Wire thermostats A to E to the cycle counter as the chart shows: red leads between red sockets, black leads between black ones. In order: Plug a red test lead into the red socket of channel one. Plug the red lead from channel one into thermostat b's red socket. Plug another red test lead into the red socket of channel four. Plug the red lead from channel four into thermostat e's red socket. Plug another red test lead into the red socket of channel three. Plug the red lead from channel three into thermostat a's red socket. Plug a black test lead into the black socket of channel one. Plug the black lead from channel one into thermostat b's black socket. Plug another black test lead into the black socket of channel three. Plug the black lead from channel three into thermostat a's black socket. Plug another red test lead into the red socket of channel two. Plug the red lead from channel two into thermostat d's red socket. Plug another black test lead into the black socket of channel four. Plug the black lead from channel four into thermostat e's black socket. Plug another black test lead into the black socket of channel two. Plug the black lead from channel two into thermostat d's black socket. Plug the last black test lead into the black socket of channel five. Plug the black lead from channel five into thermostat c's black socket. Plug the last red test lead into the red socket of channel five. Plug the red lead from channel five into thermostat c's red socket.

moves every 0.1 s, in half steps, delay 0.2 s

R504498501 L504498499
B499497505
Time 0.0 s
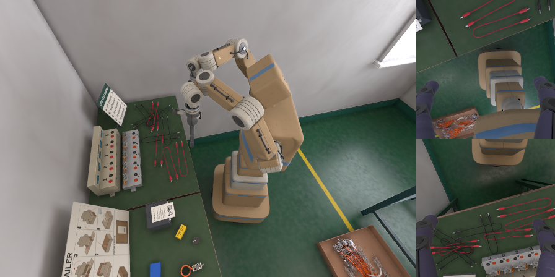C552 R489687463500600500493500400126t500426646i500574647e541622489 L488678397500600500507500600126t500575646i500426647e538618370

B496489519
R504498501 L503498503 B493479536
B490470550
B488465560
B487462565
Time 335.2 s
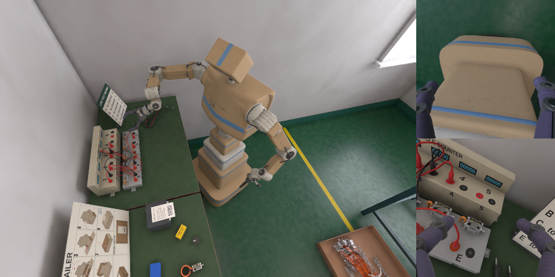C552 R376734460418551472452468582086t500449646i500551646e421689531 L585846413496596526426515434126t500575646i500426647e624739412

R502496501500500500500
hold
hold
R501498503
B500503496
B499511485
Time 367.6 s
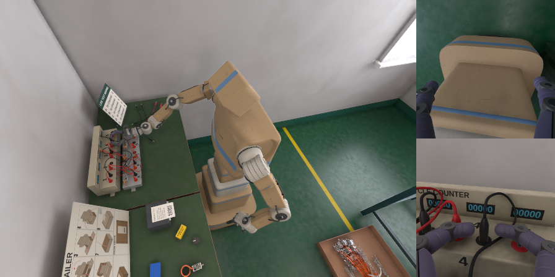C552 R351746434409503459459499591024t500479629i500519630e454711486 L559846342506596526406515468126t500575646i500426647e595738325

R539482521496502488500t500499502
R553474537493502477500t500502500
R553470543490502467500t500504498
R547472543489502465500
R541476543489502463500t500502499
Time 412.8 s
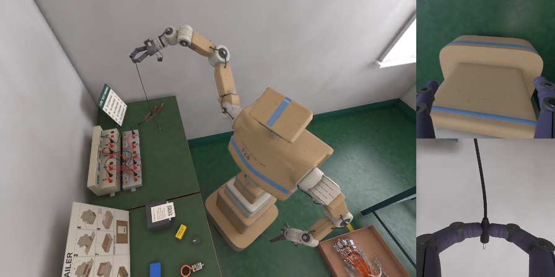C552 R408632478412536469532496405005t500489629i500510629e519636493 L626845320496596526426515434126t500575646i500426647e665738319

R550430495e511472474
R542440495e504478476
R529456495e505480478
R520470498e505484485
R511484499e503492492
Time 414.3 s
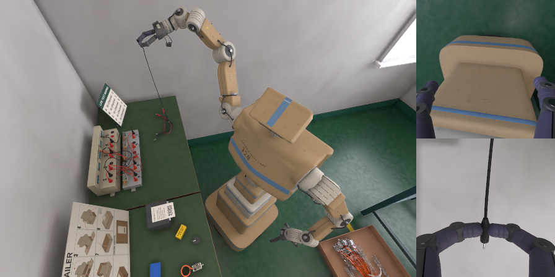C552 R422613477412536469532496405005t500489629i500510629e525626484 L626846320496596526426515434126t500575646i500426647e665738319

hold
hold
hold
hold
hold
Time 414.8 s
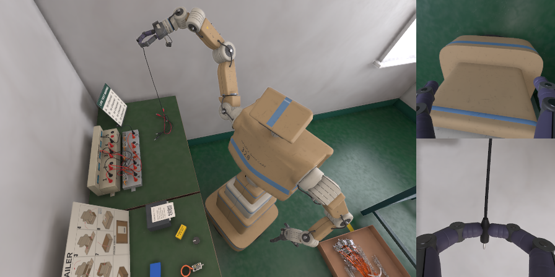C552 R422613477412536469532496405005t500489629i500510629e525626484 L626846320496596526426515434126t500575646i500426647e665738319

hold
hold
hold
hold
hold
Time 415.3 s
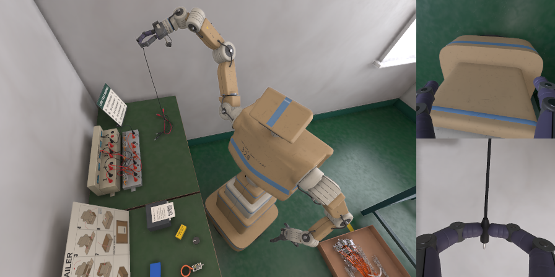C552 R422613477412536469532496405005t500489629i500510629e525626484 L626846320496596526426515434126t500575646i500426647e665738319

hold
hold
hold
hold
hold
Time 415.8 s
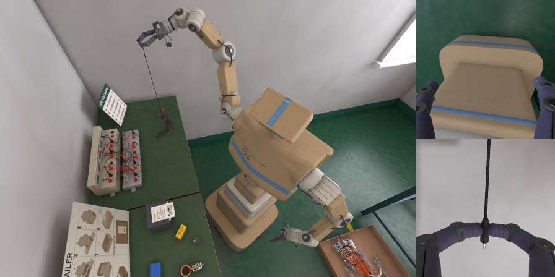C552 R422613477412536469532496405005t500489629i500510629e525626484 L626846320496596526426515434126t500575646i500426647e665738319

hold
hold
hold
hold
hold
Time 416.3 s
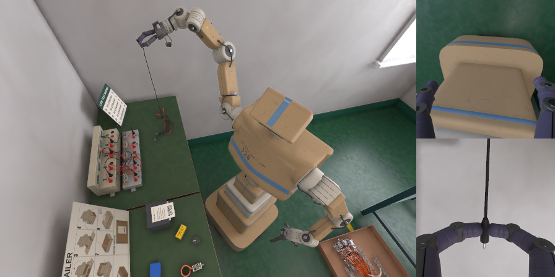C552 R422613477412536469532496405005t500489629i500510629e525626484 L626846320496596526426515434126t500575646i500426647e665738319

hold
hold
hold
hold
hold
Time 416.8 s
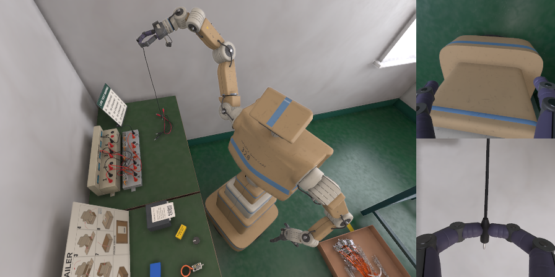C552 R422613477412536469532496405005t500489629i500510629e525626484 L626846320496596526426515434126t500575646i500426647e665738319

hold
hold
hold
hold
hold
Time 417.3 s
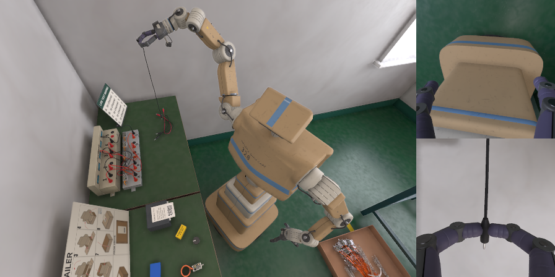C552 R422613477412536469532496405005t500489629i500510629e525626484 L626846320496596526426515434126t500575646i500426647e665738319

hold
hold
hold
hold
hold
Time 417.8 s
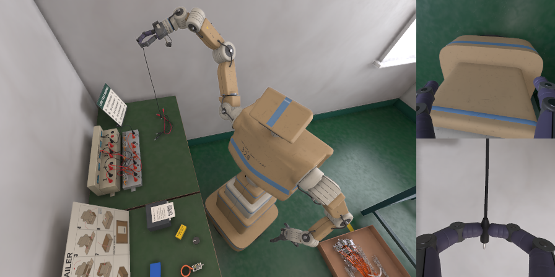C552 R422613477412536469532496405005t500489629i500510629e525626484 L626846320496596526426515434126t500575646i500426647e665738319

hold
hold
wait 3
R513502485505494497500
R526508471512486496500e504500499
R536512455517478499500e506506508
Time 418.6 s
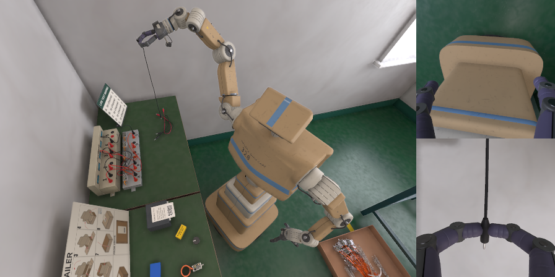C552 R422613477412537468532496406005t500489629i500510629e525626484 L626846320496596526426515434126t500575646i500426647e665738319

R539518446522474503500e509516518
R538522443527474509500e508524526
R530520447527476513500e502532532
R525520451526478517500e502534532
R521520456525480519500e505536531
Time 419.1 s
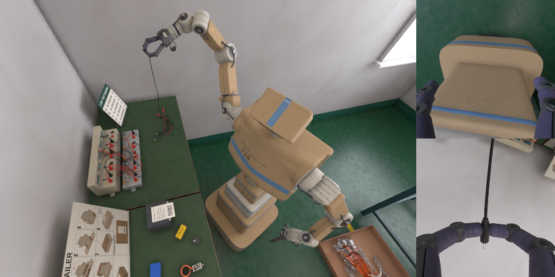C552 R431618464418541459550516415005t500489629i500510629e527629488 L626846320496596526426515434126t500575646i500426647e665739319

R518520458525482521500
R516520459524484523500
R513522460526486523500
R510522463526488523500
R509524465525488525500
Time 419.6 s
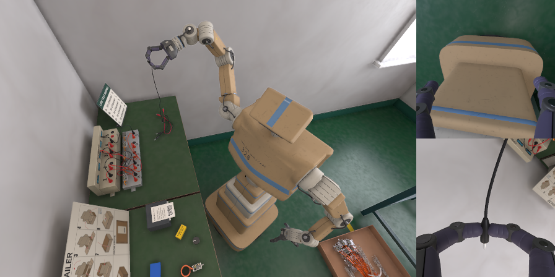C552 R436624452418535455557545431005t500489629i500510629e528640497 L626846320496596526426515434126t500575646i500426647e665739319

R509526467525488525500
R506526468525490525500
R506528468525490525500
R506532470525490525500
R505534472527490526500
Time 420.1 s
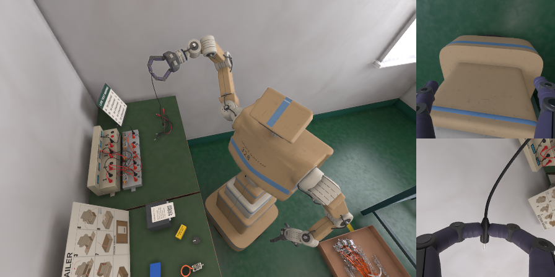C552 R438631443415526454548573451005t500489629i500510629e526649502 L626846320496596526426515434126t500575646i500426647e665739319

R504536476527492526500
R502540475527492526500
R499544477527492526500
R499546478527494526500
R496548480528494524500
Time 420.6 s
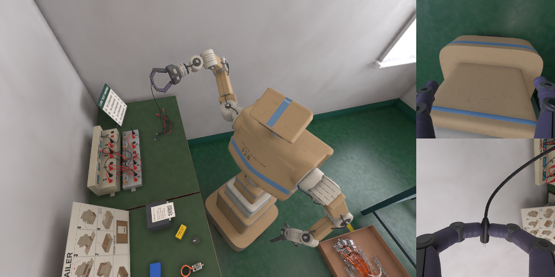C552 R438642436414516452531592476005t500489629i500510629e523660506 L626846320496596526426515434126t500575646i500426647e665739319

R492550480528494524500e502534507
R486554479530496525500e501528504
R484556480530496525500
R479554480530496523500
R473554480530498523500
